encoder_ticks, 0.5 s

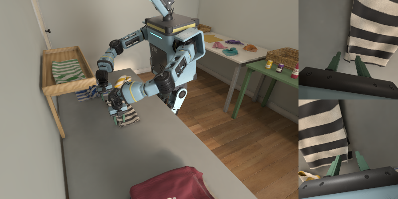R joints 81 8 -102 60 83 -70 -36, 507 -49 834, -3 0 -100, 100 1 -3, 43. L joints 78 37 -95 76 79 -70 -48, 498 256 834, -3 -1 -100, -100 0 3, 43. Torso joints 515. Base. Camera 715 1145 1611, -36 -75 -56, -90 44 0
2971,2135,888,2726,2996,1246,1637,43,2936,2466,962,2913,2951,1248,1502,43,515,0,0,2048

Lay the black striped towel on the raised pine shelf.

2936,2093,895,2629,3003,1253,1583,43,2912,2436,956,2856,2958,1269,1476,43,515,0,0,2048
